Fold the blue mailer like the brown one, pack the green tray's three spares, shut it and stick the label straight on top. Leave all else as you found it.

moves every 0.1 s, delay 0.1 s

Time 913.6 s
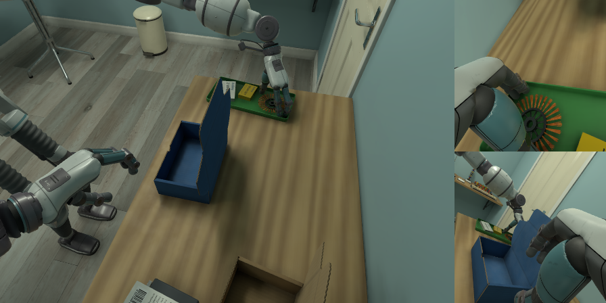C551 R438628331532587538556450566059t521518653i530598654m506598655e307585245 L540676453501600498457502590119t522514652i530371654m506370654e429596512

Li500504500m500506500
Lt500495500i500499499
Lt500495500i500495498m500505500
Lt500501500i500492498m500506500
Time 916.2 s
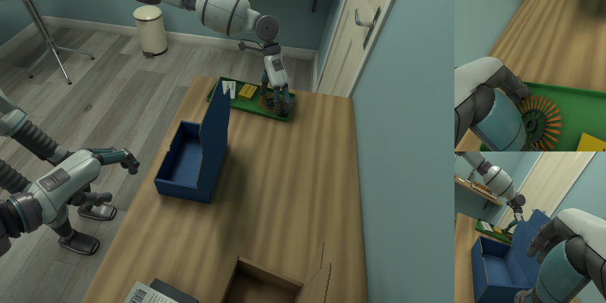C551 R438628331532587538556450566059t521518653i530598654m506598655e307585245 L540676453501600498458502591103t522504653i529381657m506381655e428596512

L500493500e501492504
Re501496499 L500487500
L500479500
L500474499
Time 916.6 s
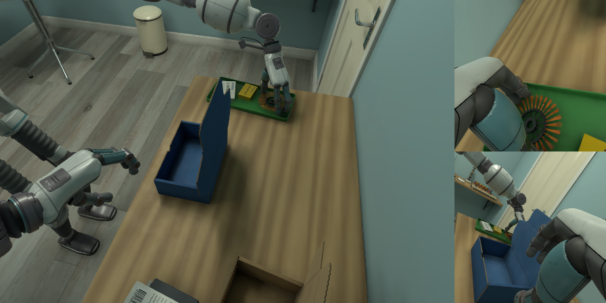C551 R439628331532587538556450566059t521518653i530598654m506598655e307584245 L540672453500600499458501591103t522504653i529381657m506381655e429593514

L501476500
L500488500
L499499500
hold
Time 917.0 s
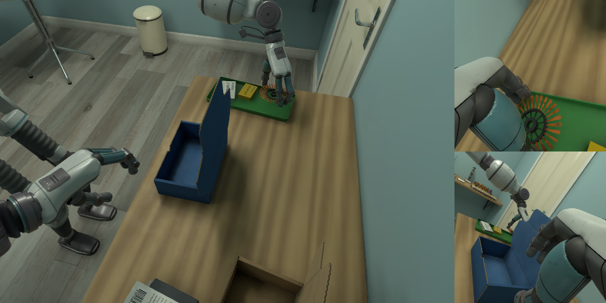C551 R438628331533587538556450566059t521518653i530598654m506598655e307584245 L540665453500600499458501591103t522504653i529381657m506381655e429590516

hold
L500500500
L497498499
L481484493500502500500
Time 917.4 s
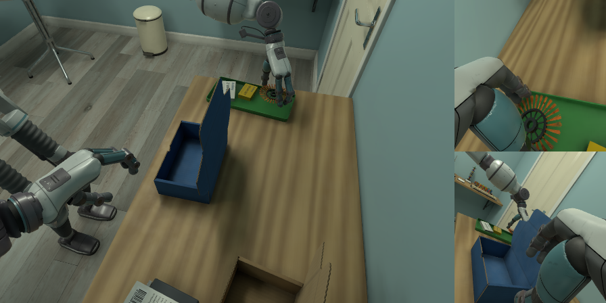C551 R439628331532587538556450566059t521518653i530598654m506598655e307584245 L540664453500600499458501591103t522504653i529381657m506381655e429590516

L463471488500505499500
L449472489500507499500e478484544
L441482492500509499500t499491502m500505500e476487542
L438490493500509500500e474491539
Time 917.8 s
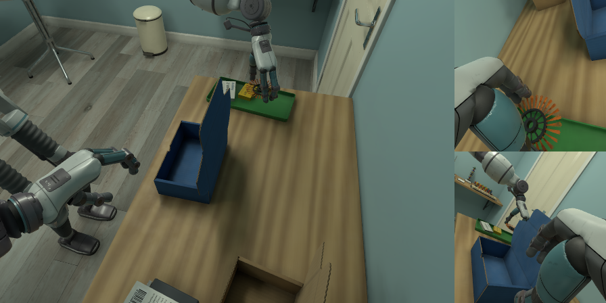C551 R438628331533586538556450566059t521518653i530598654m506598655e307584245 L521654448503600500466501594103t522505653i529381657m506381655e420585533

L438492492500509500500e474493535
L439493490500510500500e477493530
L440493486499511500500e480494524
L443496476499514500500
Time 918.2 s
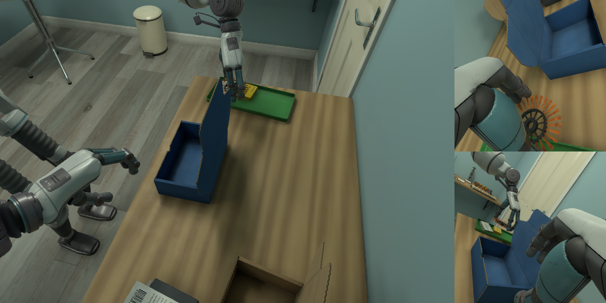C551 R438629331532587538556450566059t521518653i530598654m506598655e307584245 L495652444504600500480501598103t521504654i529381657m506381655e410582547

L450497466500516500500
L461501454500515500500
L473502445500513500500e521507475
L483503439500509501500e527507467
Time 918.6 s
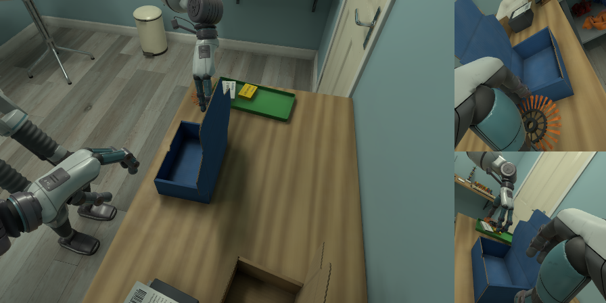C551 R438628331532587538556450566059t521518653i530598654m506598655e307584245 L478651426506600499501501600103t521504654i529381657m506381655e413584543

L489502438e528508462
L491503438500501500500e526509460
L493501438e525508458
L493502438e524508456
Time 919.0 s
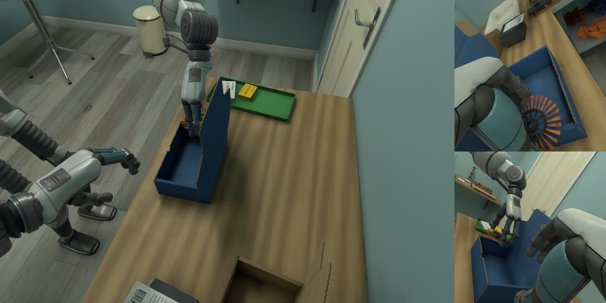C551 R439628331532587538556450566059t521518653i530598654m506598655e307584245 L474652399505600499504501600103t521504654i529381657m506381655e424587526

L495505441e522509457
L498519457e514513466
L502536476e505518477
L504545491e498521486
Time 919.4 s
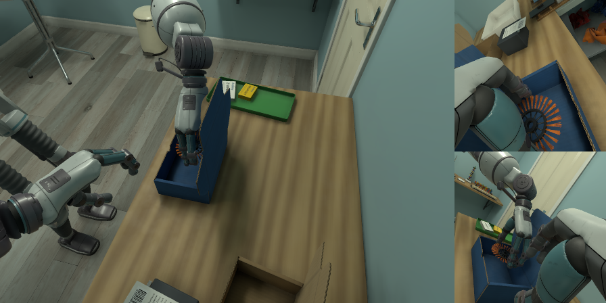C551 R439629330532587538556450566059t521518653i530598654m506598655e307584245 L473660380505600499504500600103t521504654i529381657m506381655e431592510

L505545499e496521491
L504535501
L502523501
L500510500
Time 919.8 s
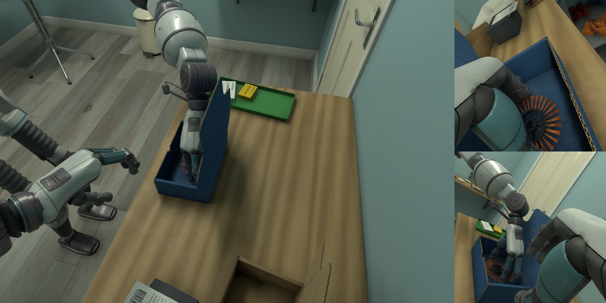C551 R439628331532587538556450566059t521518653i530598654m506598655e307584245 L474675380505600499504501600103t521504654i529381657m506381655e430599507

hold
hold
hold
Lt500493501i500498500m500504500
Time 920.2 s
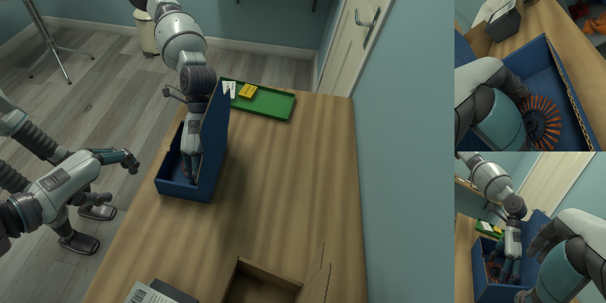C551 R438628331532587538556450566059t521518653i530598654m506598655e307584245 L474676380505600499504501600103t521504654i529381657m506381655e429600507

Lt500498500i500499500m500501500
Lt500501500m500499500
hold
Lt500501500i500499500
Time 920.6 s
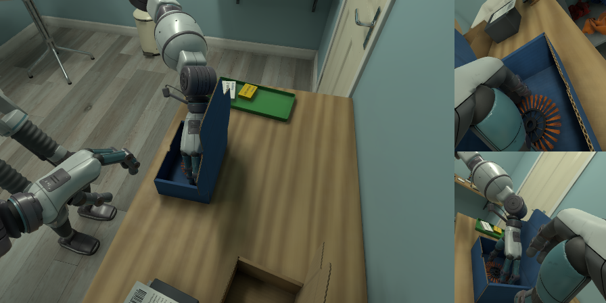C551 R438628331532587538556450566059t521518653i530598654m506598655e307584245 L474676380505600499504501600106t521506653i529380656m506380655e429600507

Lt500501500i500499500m500499500
Lt500501500m500498500
Lt500501500
Lt500502500i500496499m500495500
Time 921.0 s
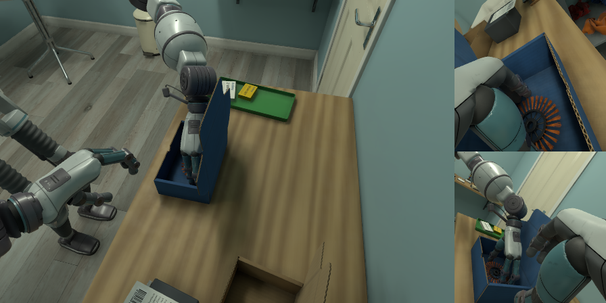C551 R438628331532587538556450566059t521518653i530598654m506598655e307584245 L474676380505600499504501600108t521507653i529379656m506379655e429600507

Lt500502500i500495499
Lt500502500
hold
hold
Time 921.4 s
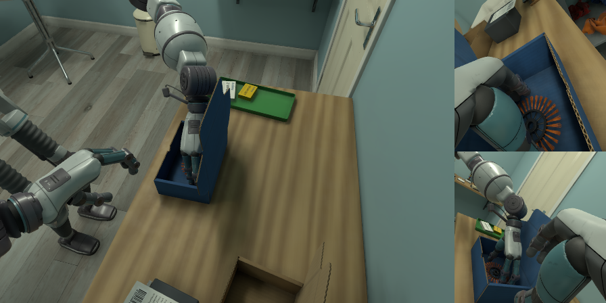C551 R438628331532587538556450566059t521518653i530598654m506598655e307584245 L474676380505600499504501600114t521510653i529376655m506375655e429600507

L499481500t500497500i500499499m500503499
L497461500t500494500i500503499m500506499
L495447504t500491500i501505499m500509500e504474513
L491450512t500490500i501506499m500510501e501474518
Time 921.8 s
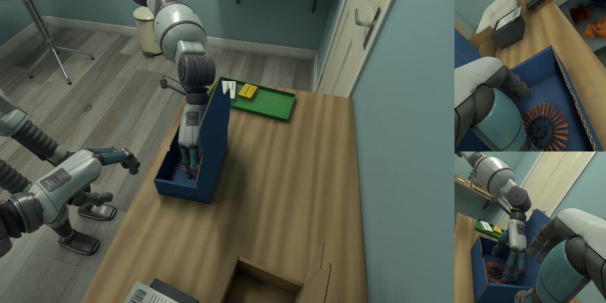C551 R439628331532587538556450566059t521518653i530598654m506598655e307584245 L473662381506600499504501600102t521503653i529381655m506381654e430594510

L496464530t500490500i500507499m500510500e492480530
L503482550t500489500i500509500m500511500e483487540
L507495561t500495500i500510500m500505500e478492545
L508497563t500496500i500505500m500505500e476493543
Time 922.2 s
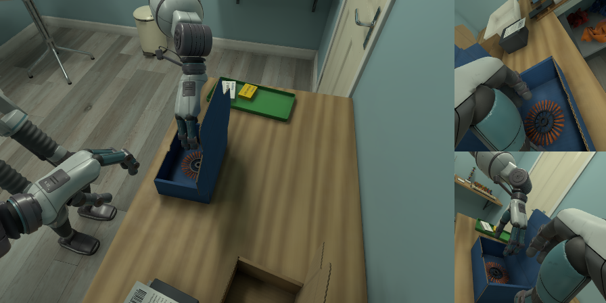C551 R438628331533586538556450566059t521518653i530598654m506598655e307584245 L473652398506600498504501600079t521491653i530391655m506393655e424587526

L508499562500499501500t500497500i500504500e474493541
L509497561500497501500i500501500m500502500e473490538
L513499559500490501500t500501500m500501500e473490536
L518498555500482501500t500499500i500501500e474489533
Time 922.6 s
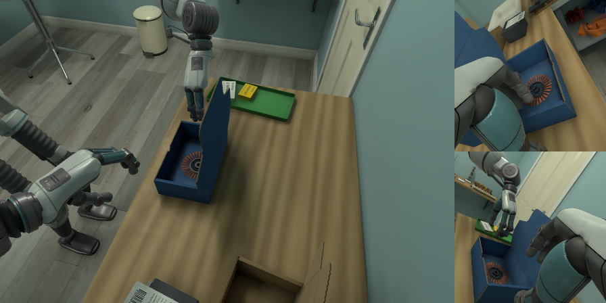C551 R438628330533586538556450566059t521518653i530598654m506598655e307584245 L477651424505600498498502600074t521489653i530394655m506395654e413583543

L520500546500475502500t500496500i500503500m500502500e477490527
L524498538500472501500t500499500i500501500m500501500e482490520
L527501533500471501500m500499500e486492515
L531504532500471501500m500499500e491495510
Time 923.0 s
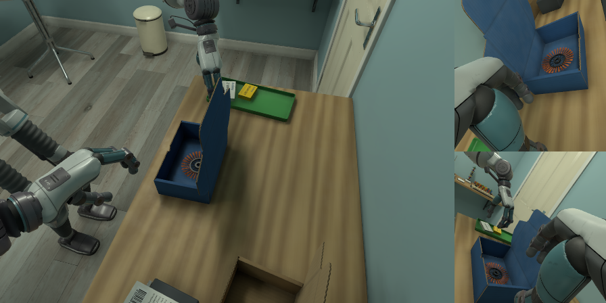C551 R438628331532587538556450566059t521518653i530598654m506598655e307584245 L487651442503600499460502592071t521488653i530396655m506396655e404579552

L537506532500471501500e495498505
L542509533500471500500e500501500
L546510533500471500500e503503496
R500501500 L546514533500472500500e506505493
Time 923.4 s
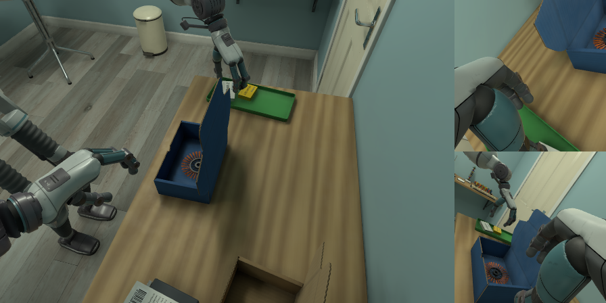C551 R438629331532587538556450566059t521518653i530598654m506598655e307584245 L504654456501600499425501567072t521488653i530396655m506396654e404579553

L543519531500476500500
L535525527500480500500
L521518516500488499500
L507507505
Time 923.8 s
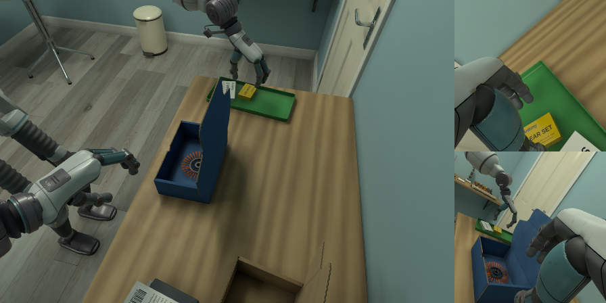C551 R439629331532587538556450566059t521518653i530598654m506598655e307584245 L518662467499600498410500543072t521488653i530396655m506396654e406583549

hold
L499500499501500499500
L500501499
hold
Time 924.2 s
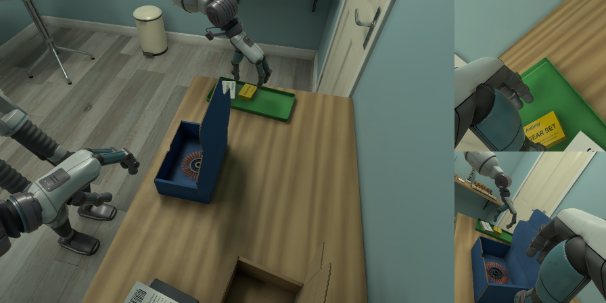C551 R438629331532587538556450566059t521518653i530598654m506598655e307584245 L518663467501600499409501542072t521488653i530396655m506396654e406583549

hold
hold
L500499500
L500499499
hold
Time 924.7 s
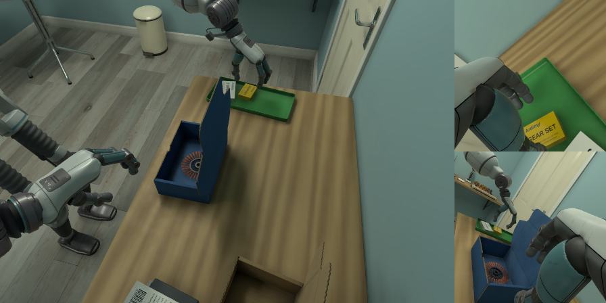C551 R438629331532587538556450566059t521518653i530598654m506598655e307584245 L518662467501600499409501543072t521488653i530396655m506396654e407583549

hold
hold
L504511499500501500500
L506522498
